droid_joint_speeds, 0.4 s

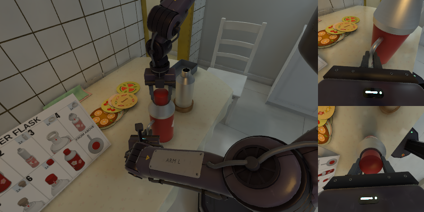R joints 100 12 -127 81 -57 14 61, 526 -72 260, 0 0 -100, -99 -16 0, 59. L joints 49 18 -84 37 -30 41 -154, 570 16 127, 13 -87 -47, -99 -14 0, 11. Torso joints 910. Base. Camera 415 413 689, 17 -70 -70, -98 -20 -4

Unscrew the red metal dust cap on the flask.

[0.02, -0.01, -0.04, 0.01, 0.04, 0.02, -2.09, 0.55, 0.00, -0.01, -0.01, -0.02, 0.00, 0.01, 0.00, 1.00, 0.004, 0.000, 0.000, 0.000]
